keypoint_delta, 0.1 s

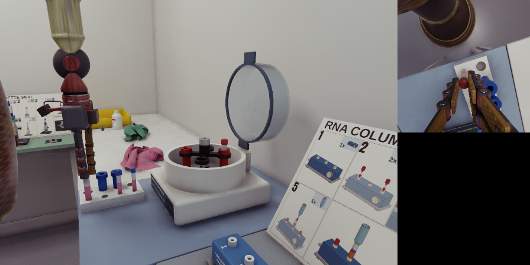R -308 269 674, 0 100 0, -15 0 99, 17. Base. Camera 1204, 0 24 97, 100 1 0

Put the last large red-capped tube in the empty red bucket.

R501460500499501505500501496 B500500500
